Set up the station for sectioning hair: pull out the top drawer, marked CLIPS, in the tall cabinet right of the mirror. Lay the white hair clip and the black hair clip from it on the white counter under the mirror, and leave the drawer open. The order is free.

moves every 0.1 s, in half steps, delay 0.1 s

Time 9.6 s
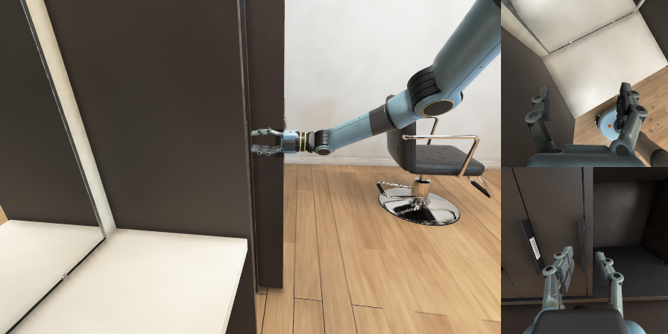C525 R496567461401500517500400500040e600522406 L424527261463585537565495576104e513518229

hold
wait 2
R485500503
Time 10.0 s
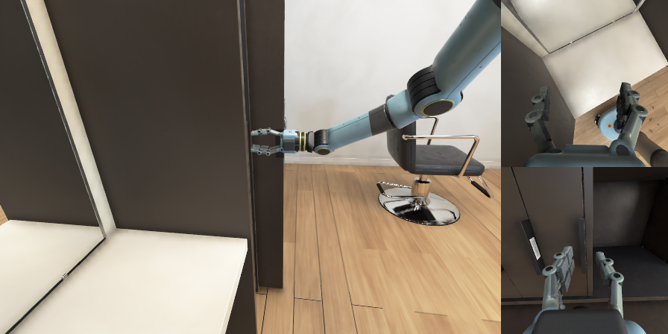C525 R496567461401500517500400500040e600522406 L424527261463585537565495576104e513518229

R471500507
R457502510
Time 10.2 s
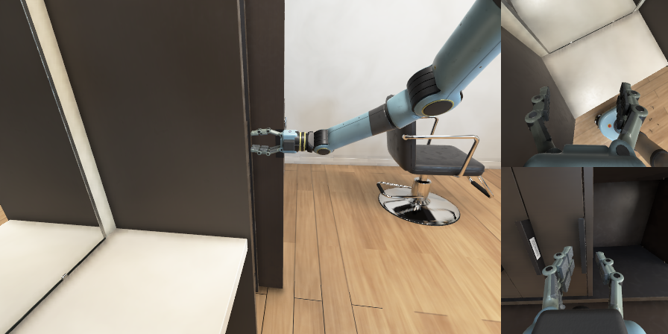C525 R495567462401500517500400500040e599522406 L424527261463585537565495576104e513518229

R455504511
R463502509
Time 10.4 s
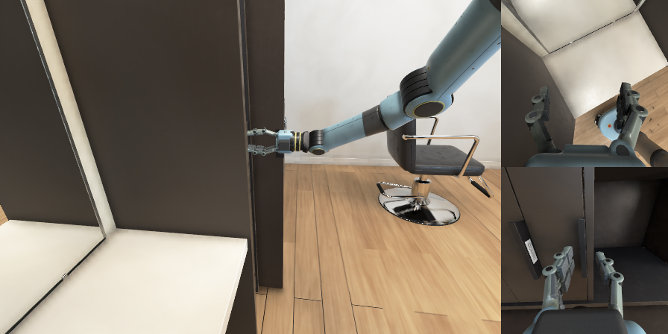C525 R490567463401500517500400500040e590523405 L424527261463585537565495576104e513518230

R474502506499500502500
R488500505
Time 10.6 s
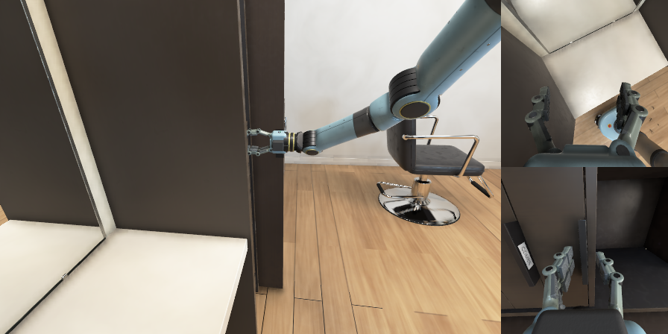C525 R487567464401500517500400500040e587523405 L424527261463585537565495576104e513518230

R496500500
hold
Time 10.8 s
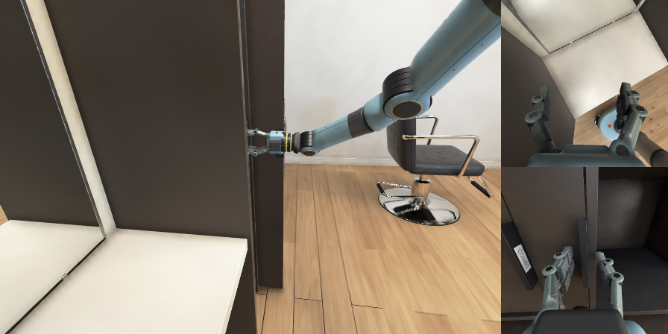C525 R485567464401499517501400500040e584523404 L424527261463585537565495576104e513518230

R501498498501502498460
R500498500
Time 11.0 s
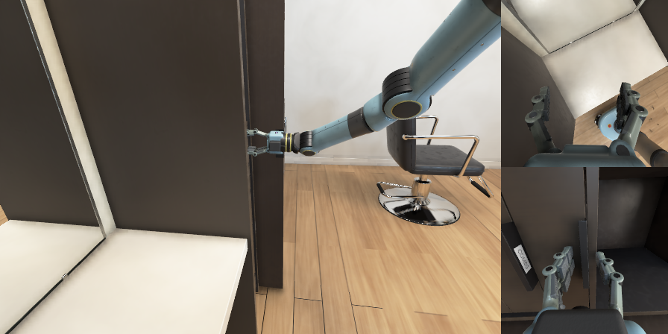C525 R485568464401499517501400500040e584523404 L424527261463585537565495576104e513518229

R500500500500500500500
hold
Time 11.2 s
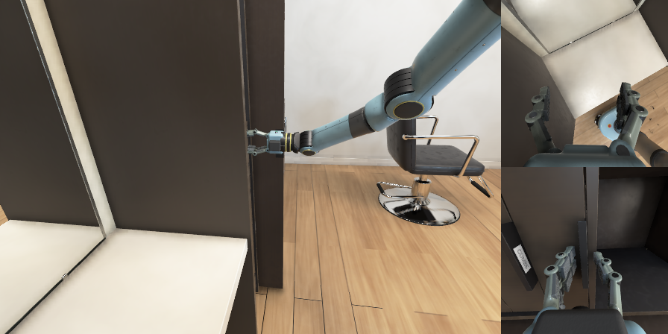C525 R485567464402500518500400500020e584523404 L424527261463585537565495576104e513518229

hold
hold
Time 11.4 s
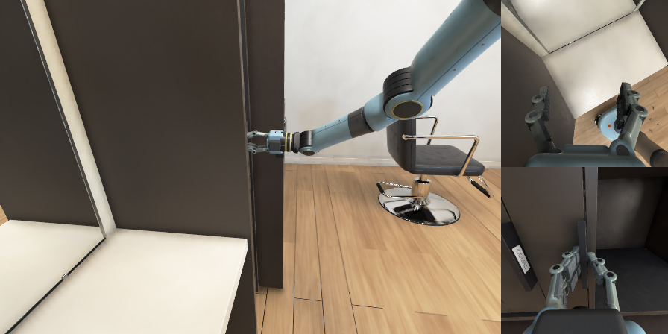C525 R485567464402499517501400500008e584523404 L424527261463585537565495576104e513518229

hold
hold
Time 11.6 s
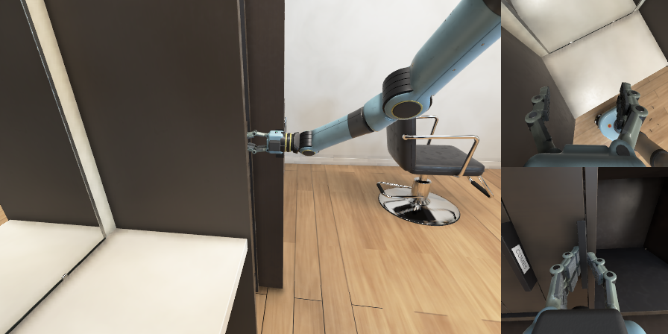C525 R485567464402499517501400500008e584523404 L424527261463585537565495576104e513518229

R515502497
R531502494
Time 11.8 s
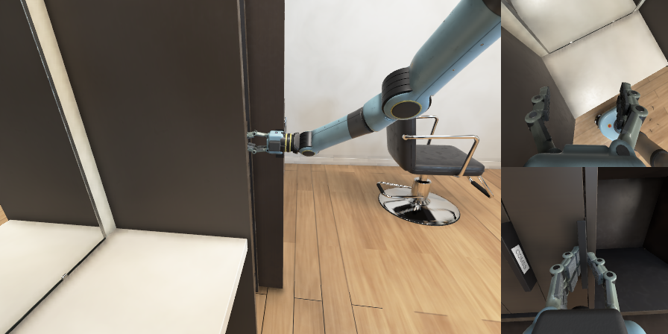C525 R485567464402498517502400499008e583523404 L424527261463585537565495576104e513518229

R551504492 L503498499
R569504488
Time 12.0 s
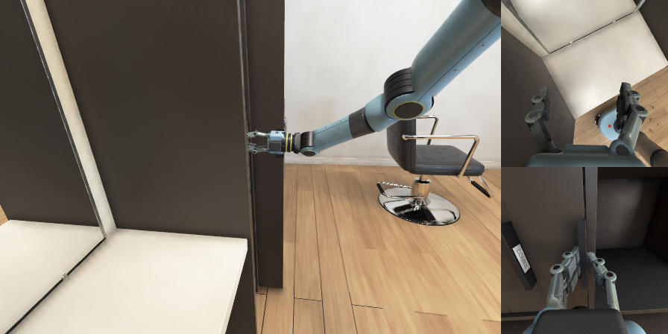C525 R487567464402498517502400499008e589523405 L423528261464585537565495576104e513518229

R583504487
R588504486
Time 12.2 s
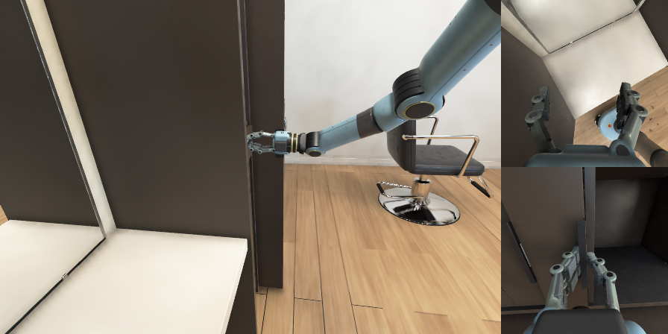C525 R492567463402498518502400499008e593523405 L424527261464585537565495576104e513518229

R591504485
R593504486
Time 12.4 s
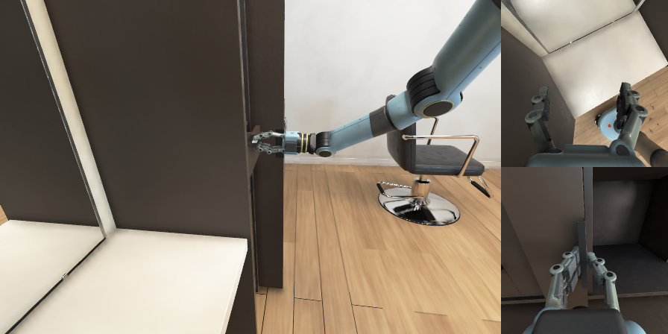C525 R500567462402498518502400500008e602522406 L424527261464585537565495576104e513518229

R593504486
R593504486
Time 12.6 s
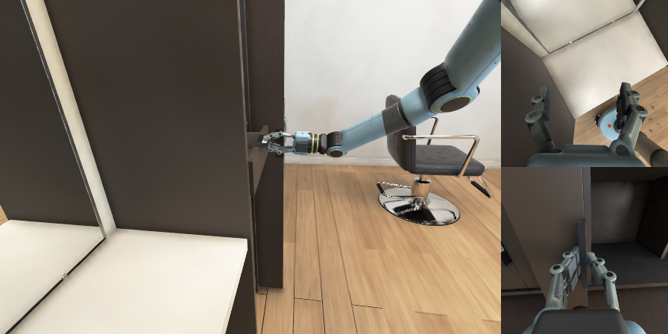C525 R510567460402497518503400500008e614519407 L424527261464585537565495576104e513518229

R593504486
R593504486
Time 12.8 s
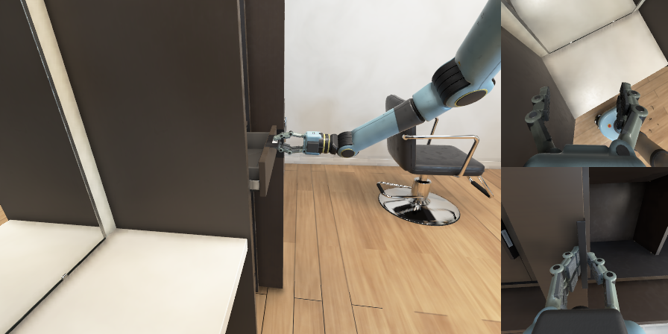C525 R516567459402497518503400500008e618517407 L424527261464585537565495576104e513518229

R593506486
R590506487
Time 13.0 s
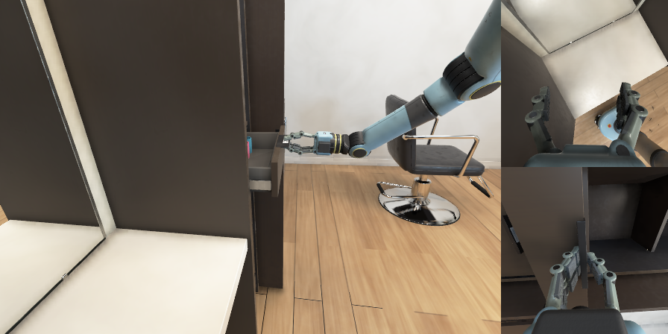C525 R527567457402497518503400500008e627512408 L424527261464585537565495576104e513518229

R582506489
R572506490
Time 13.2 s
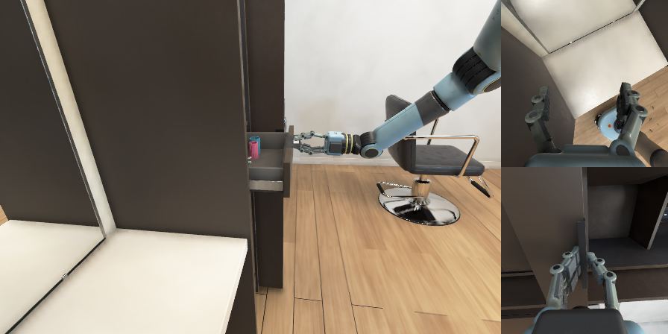C525 R533567456402497518503400500008e629510409 L424527261463585537565495576104e513518229

R558506491 L502498501
R544506495
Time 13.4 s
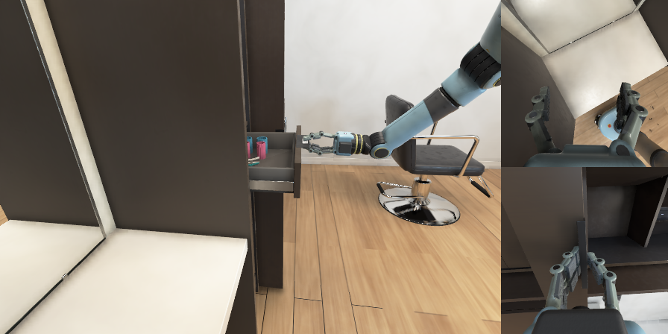C525 R540567455402497518503400500008e632508409 L424527261463585537565495576104e513518229

R529506498
hold
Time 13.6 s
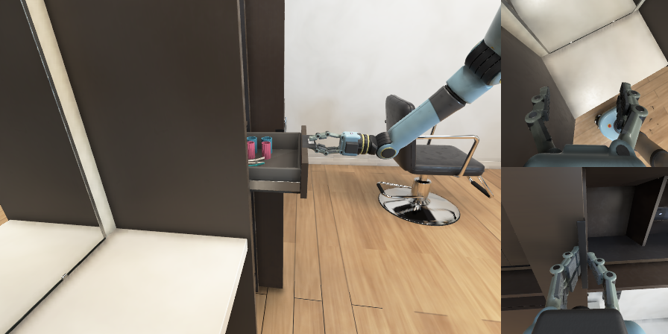C525 R544567454402497518503400500008e635506409 L424527261463585537565495576104e513518230

hold
hold
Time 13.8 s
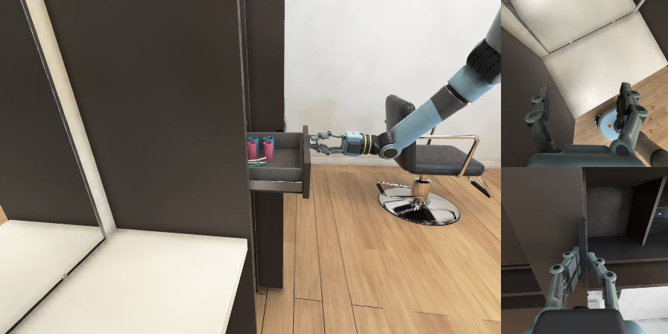C525 R544567454402497518503400500008e635506409 L424527261463585537565495576104e513518230

R509506500498500495532
hold
hold
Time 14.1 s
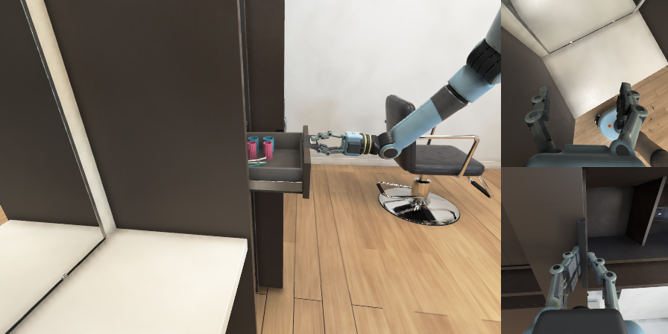C525 R545567454402498518502400500013e635505409 L424527261463585537565495576104e513518230

hold
R500498500
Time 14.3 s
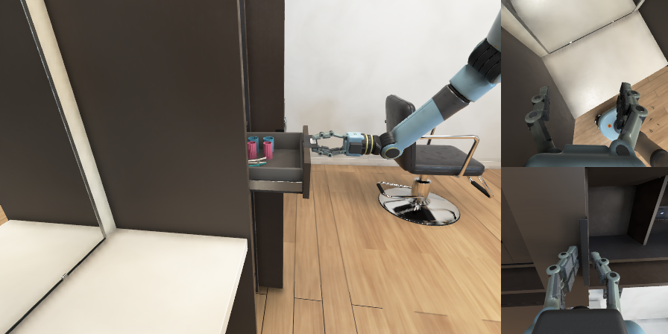C525 R546568454402499518501400500030e635505409 L424527261463585537565495576104e513518230

L500500500
R513500498
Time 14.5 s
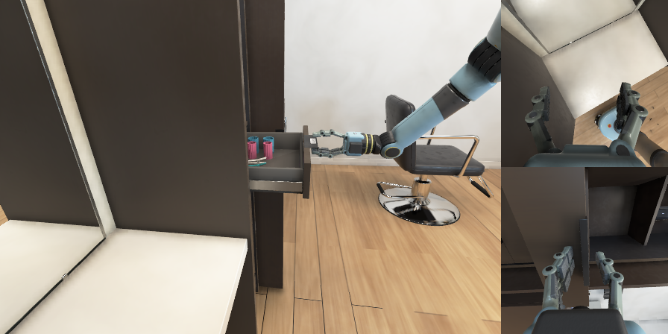C525 R546567454402499518501400500040e635505409 L424527261463585537565495576104e513518230

R535500495
R553500491496498500500 L501498498
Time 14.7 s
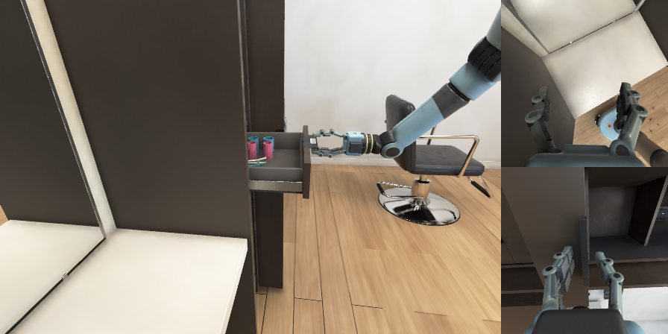C525 R546567454402500518500400500040e636504409 L424527261463585537565495576104e513518230

R557500489487498499500
R549490498477498501500
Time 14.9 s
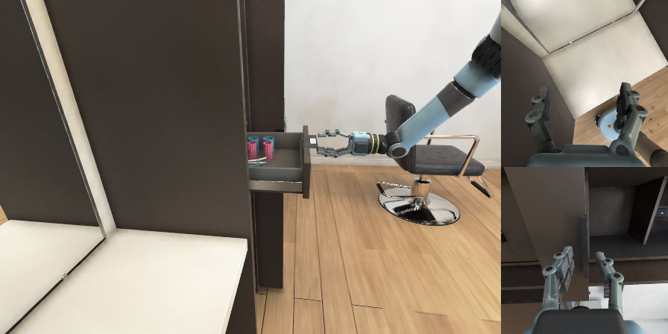C525 R551568453402500517500400501040e638502409 L424527261463585537565495576104e513518230

R539472513469500503500 L500500500
R520450534465502505500
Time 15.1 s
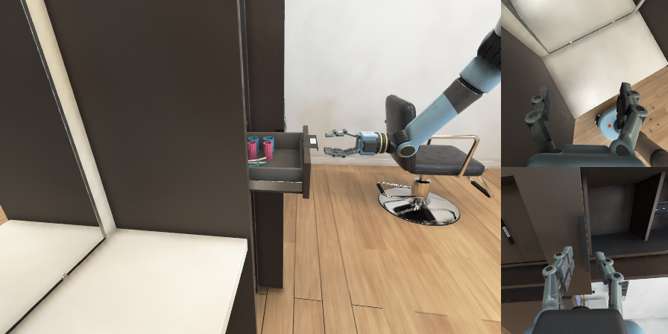C525 R557567452401502517500400509040e640499410 L424527261463585537565495576104e513518229

R496432553465502505500
R465426563468504505500
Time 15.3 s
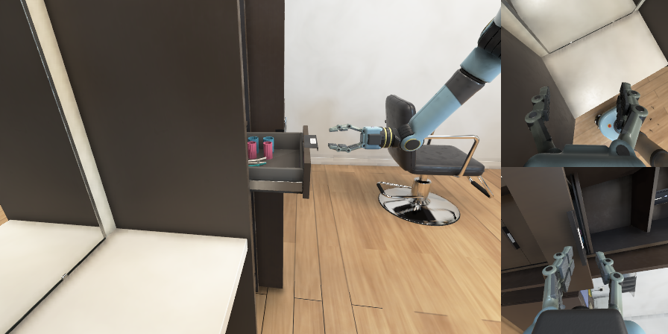C525 R559561457402502517502403524040e639488417 L424527261463585537565495576104e513518229

R439434564469506503500
R417452557469510498497
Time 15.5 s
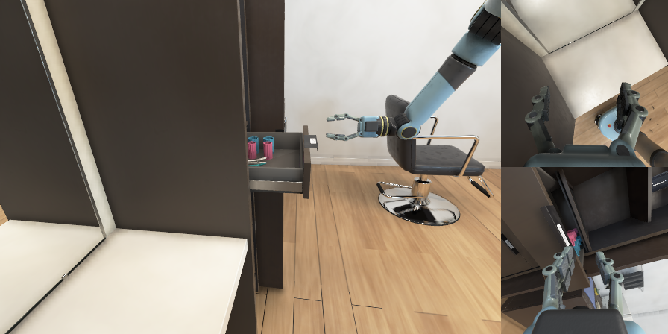C525 R557555461402503518503406533040e636484421 L424527261463585537565495576104e513518230

R405470550469510494500
R401488541470512488497
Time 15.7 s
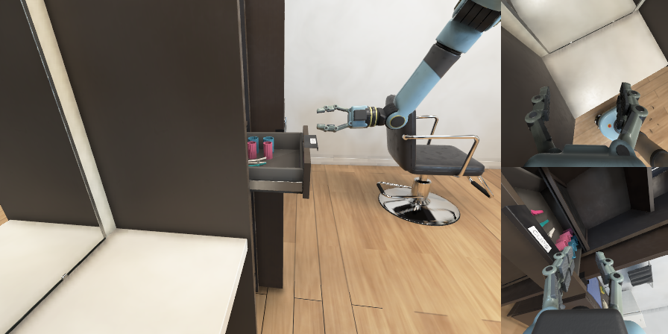C525 R549550467402506520503410543037e628477426 L424527261463585537565495576104e513518230

R406500536472514484500
R416510531472516480497
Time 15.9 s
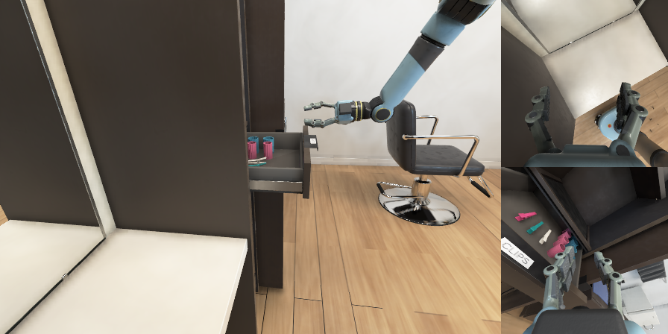C525 R539549472403512522502415552035e621473430 L424527261463585537565495576104e513518230

R427518528474516476500
R435522525477516476500
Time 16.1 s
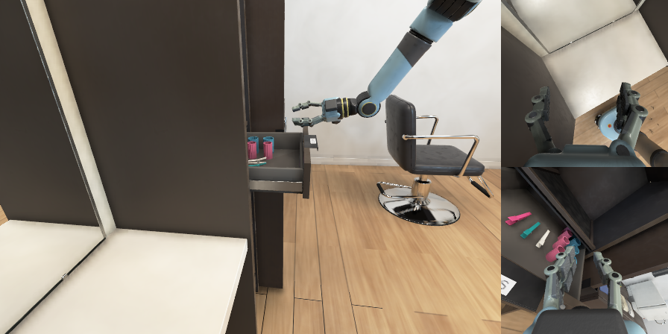C525 R530550475406520526499420560031e616471431 L424527261463585537565495576104e513518230

R444524521477516476500
R453524517477516476495
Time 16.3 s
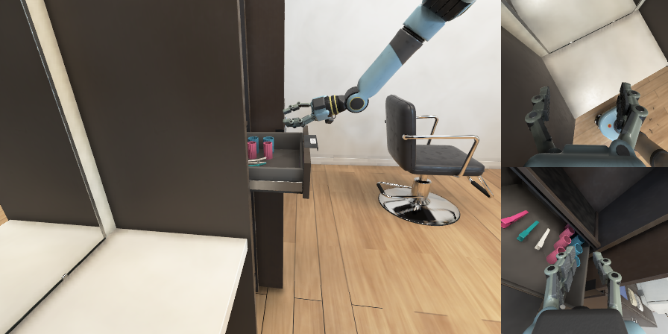C525 R523552477409530529496425566031e615472432 L424527261463585537565495576104e513518230

R458522513477516476500
R459522507477516476500
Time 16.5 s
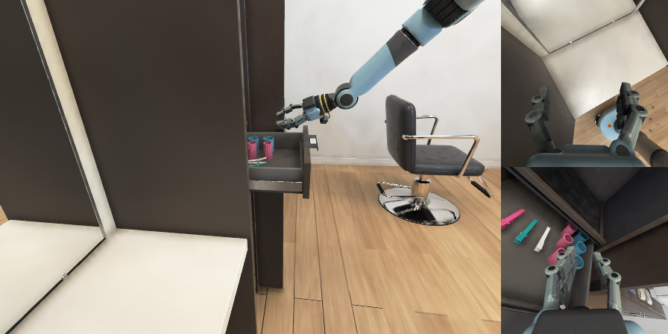C525 R519554479414540531494431573027e615475431 L424527261463585537565495576104e513518230

R462520502475514475500
R464518494475514475495
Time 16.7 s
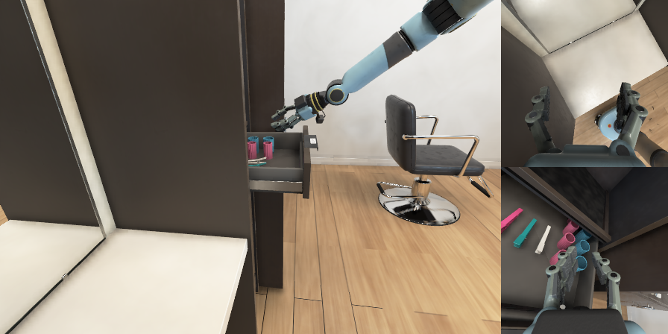C525 R515557480419549532493438578026e615480430 L424527261463585537565495576104e513518230

R466516490474514476500
R468516487476514477500
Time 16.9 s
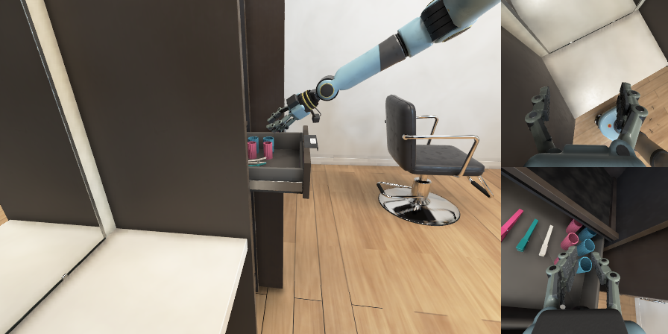C525 R511559480426559531492446584022e614484429 L424527261463585537565495576104e513518230

R470514483476512477500
R472512480477512476500
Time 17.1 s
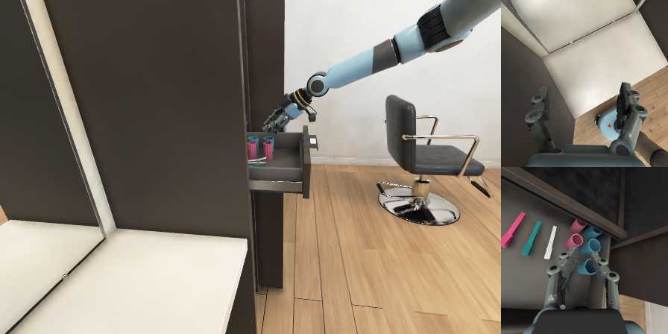C525 R508560479432568530492454588021e611490427 L424527261463585537565495576104e513518230

R477512480475514475500
R480514479477514476500
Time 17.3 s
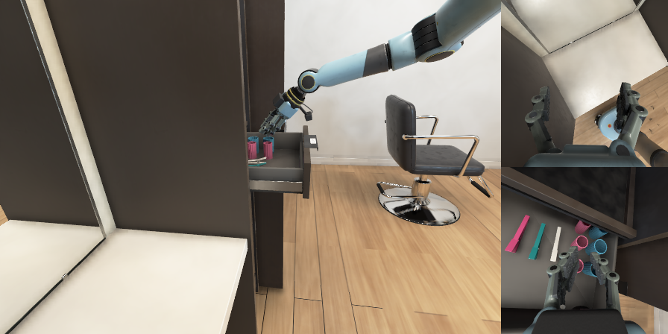C525 R505562477440575527493462592021e606495426 L424527261463585537565495576104e513518230

R484514479477516476500
R486514476477516476500
